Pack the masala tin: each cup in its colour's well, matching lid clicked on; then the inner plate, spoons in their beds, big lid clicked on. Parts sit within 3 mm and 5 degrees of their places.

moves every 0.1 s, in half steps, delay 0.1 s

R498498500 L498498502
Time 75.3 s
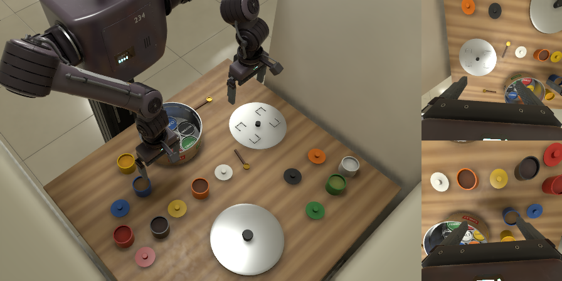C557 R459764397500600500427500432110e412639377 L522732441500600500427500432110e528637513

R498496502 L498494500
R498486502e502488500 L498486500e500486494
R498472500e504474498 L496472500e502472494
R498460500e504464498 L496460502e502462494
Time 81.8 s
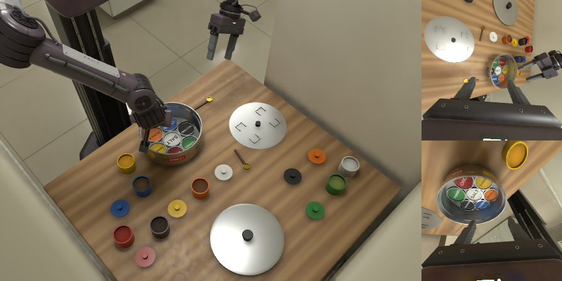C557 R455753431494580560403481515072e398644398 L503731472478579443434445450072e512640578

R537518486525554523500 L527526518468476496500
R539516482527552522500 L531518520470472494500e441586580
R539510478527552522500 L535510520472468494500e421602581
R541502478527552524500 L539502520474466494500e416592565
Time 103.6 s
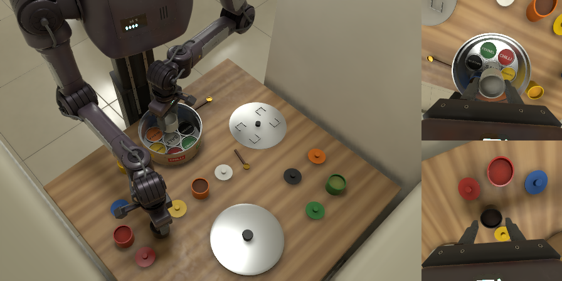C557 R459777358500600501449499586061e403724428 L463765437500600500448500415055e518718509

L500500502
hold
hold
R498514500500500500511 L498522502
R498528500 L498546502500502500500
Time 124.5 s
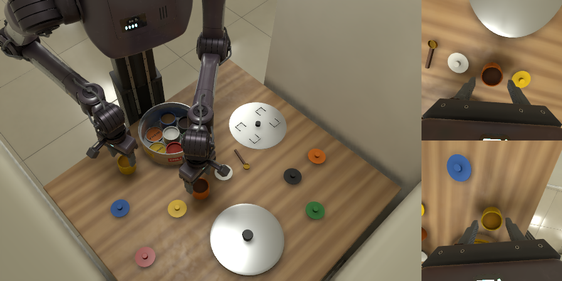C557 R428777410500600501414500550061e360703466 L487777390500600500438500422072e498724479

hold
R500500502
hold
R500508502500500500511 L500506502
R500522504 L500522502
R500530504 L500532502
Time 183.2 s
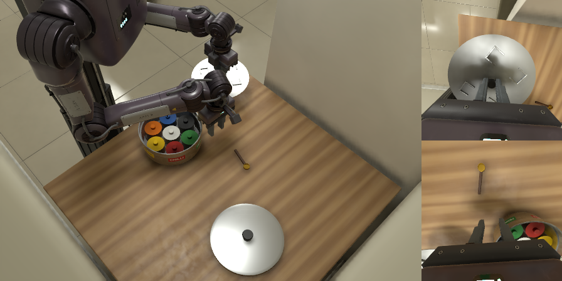C557 R505770429499600500422499438032e418724408 L503765489500600500569499427017e418717520

R579520447500530498500 L494500504500502502500
R569520454500522498500
R554520463500516498500
R529516478
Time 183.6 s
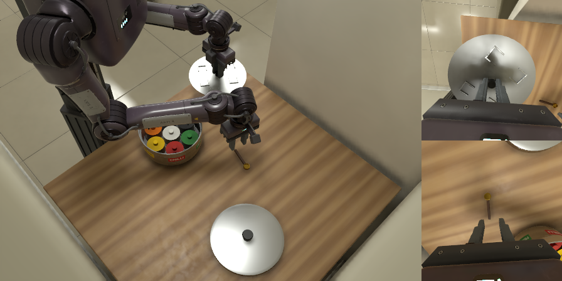C557 R520775419499600501412499453032e430722408 L503765489499600500568500426017e418717519

R508512492 L494496500
R500506498
R498502498
hold
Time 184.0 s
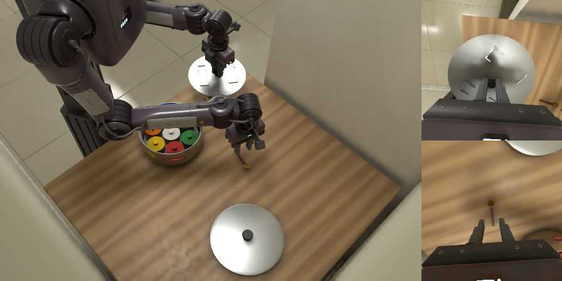C557 R522777418500600500411500454032e432722408 L502765489499600500568500427017e417717519

hold
hold
hold
hold
R496498498 L496498498
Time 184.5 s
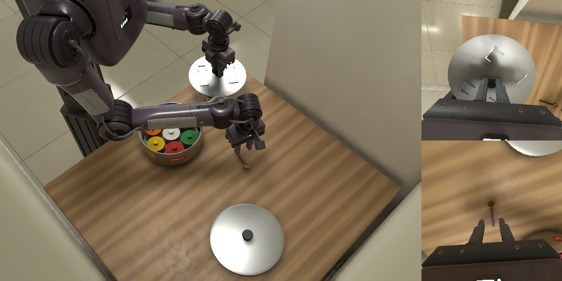C557 R522777418500600500411500454032e432722408 L503765489499600500568500427017e418717519

hold
hold
hold
R496516500500500500495
R496536498500498500500
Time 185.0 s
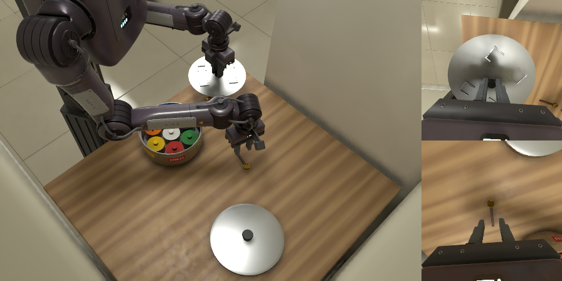C557 R522778418500600500411500454032e431722408 L502765489499600500568500427017e418717519

R496552498
R498554498
R498542500
R498526500
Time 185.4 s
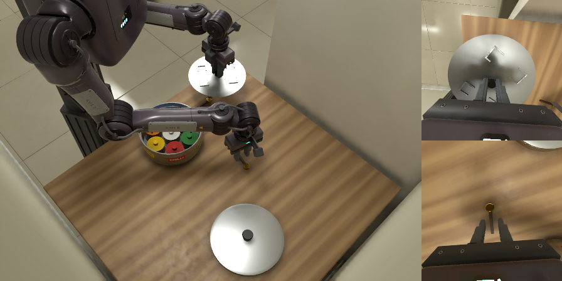C557 R521789418499600500412500453027e432721407 L502765489499600500568500427017e418717519

hold
hold
R496498500
hold
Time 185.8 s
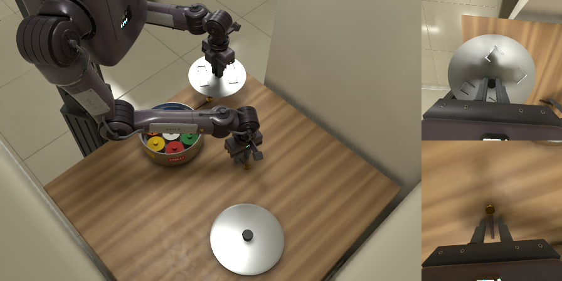C557 R521791418500600500412500453027e432721407 L502765489499600500568500427017e418717519

R498500500500500500473 L496498496
R498500500500498500500 L485498479500508498500
R498498502500496500500 L470496462500518498500
L459494448500526500500
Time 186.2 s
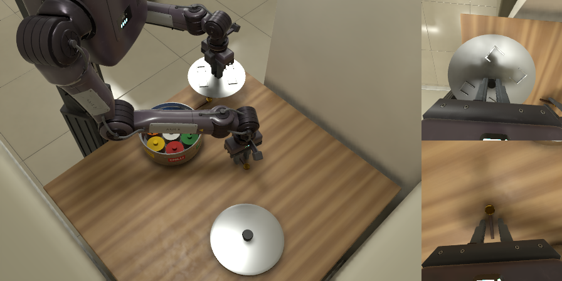C557 R521791418499600500412500452027e432721407 L500765486500600500565500424017e417717523

L452494439500532500500
L452494439500536500500
L455494443500536500500
L457494444500536502500
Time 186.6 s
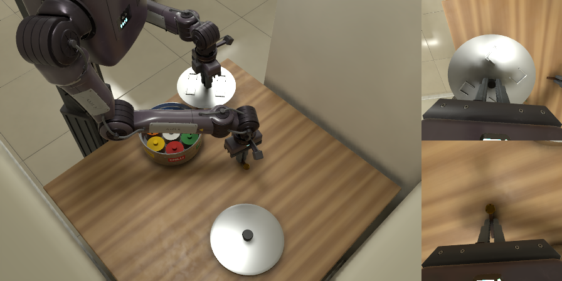C557 R521791418499600500413500451007e433721407 L491764473500600500544500410017e421717530

L459494446498536502500
R498492498 L459496448498536500500
R498482498 L459496446500536500500e522510491
R498460500 L459494446500536500500e521512481
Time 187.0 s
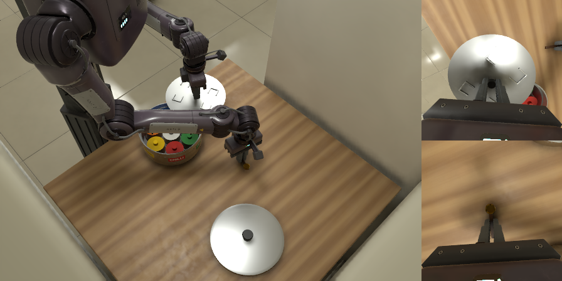C557 R521790418499600500413500451007e432721407 L482764462500600500517500402017e426718530

R496442500 L457494442500536500500
R492436494500502500500 L452496439500536500500
R485438489500508500500 L450496437498534500500
R471450476500520500500 L459502448498526500500
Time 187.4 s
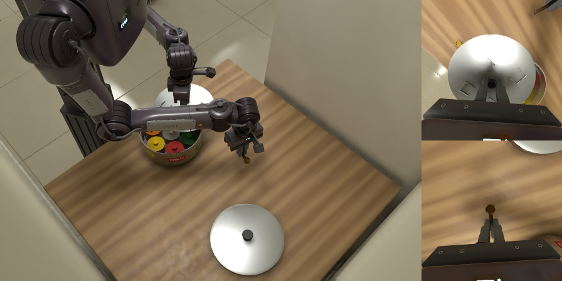C557 R520778417500600500412500452007e429722407 L472763449500600501490501401017e433721526

R458464466500528500500 L472508466500516500500
R456474464500532502500 L485510483
R458480468500534502500 L494508494
R460484470498536500500 L498508502
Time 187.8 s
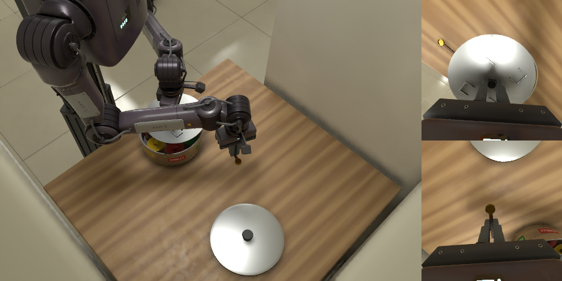C557 R512770410500600501404500473007e421724405 L467765442500600500480501402017e435722524

R460484470498536500500e466502494 L500508504
R460484468500534500500
R458484466500534500500 L498500500
R460486468500528500500
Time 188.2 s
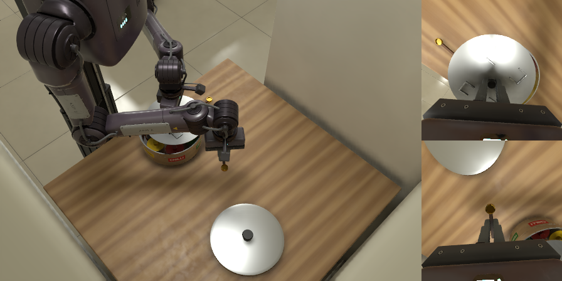C557 R503767403500600501400500499007e412724404 L468766442500600500480500402017e436722524

R466488474500520500500
R481492487
hold
hold
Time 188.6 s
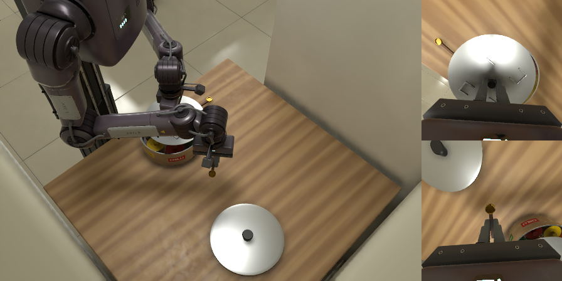C557 R498765398500600501401500512007e409724404 L467766442500600500480500402017e436722524

hold
R498500500500502500500
hold
L498498502
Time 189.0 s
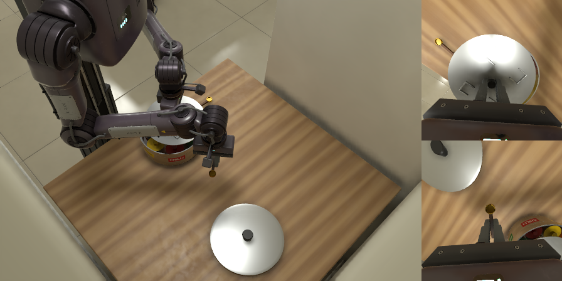C557 R498765398500600501401500512007e409724404 L468766442500600500480500402017e436722524

R498498502
hold
hold
L487502487498502502500
L476506473
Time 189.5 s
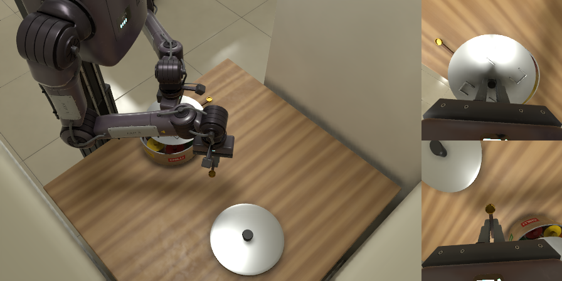C557 R498765398500600501401500512007e409724404 L467767442500600500480500402017e436722524

L479510477
L489512489
L496514498
L498516502
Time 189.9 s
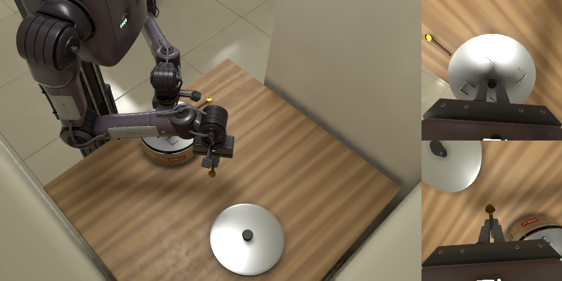C557 R498765398500600501401500512007e409724404 L464769437499600500479500402017e438723522

L498518502
L498516502
L498518502
L498516502
